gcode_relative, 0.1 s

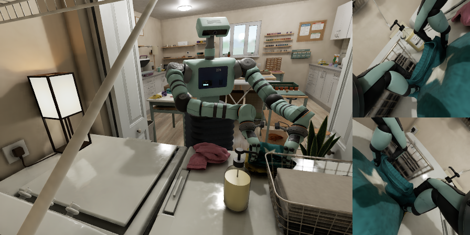R 590 -4 53, 21 -7 -98, 95 -23 22, 3, tips 12 26 105, 18 41 105, 4 41 106. L 646 98 53, 17 -15 -97, -67 71 -23, 0, tips 13 -29 105, 19 -40 105, 6 -40 106. Base. Camera 1133 -371 470, -93 11 -35, 14 99 -6

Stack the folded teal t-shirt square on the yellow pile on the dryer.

T1 G91 G1 X0.0 Y0.1 Z-3.3 A0.0 B0.0 C0.0 S0.0
T2 G91 G1 X0.2 Y0.1 Z-3.4 A-0.2 B-0.3 C0.0 S0.0
